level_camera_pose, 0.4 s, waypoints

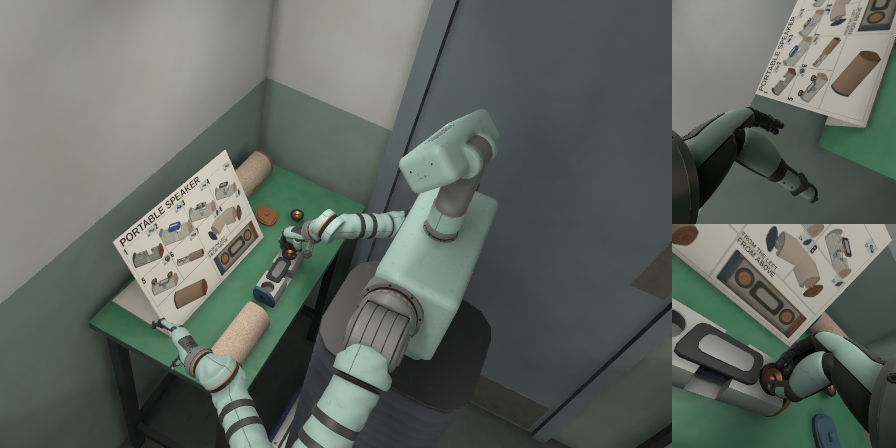R 81 1208 1028, -1 100 0, -78 -1 63, 18, tips 12 25 104, 18 55 105, 3 55 105. L -183 1128 644, -59 79 19, 46 52 -72, 81, tips 13 10 103, 18 -89 104, 3 -89 105. Base. Camera 1263, 13 72 69, 98 -18 0
R520802507499600500422499563018t500500500i500500500m500500500 L454782411441579519546552428081t500500500i500500500m500500500 B500500500

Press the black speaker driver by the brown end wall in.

R521804507501600501423500564000t502517495i500489497m500494498 L454782411442579519546551428081
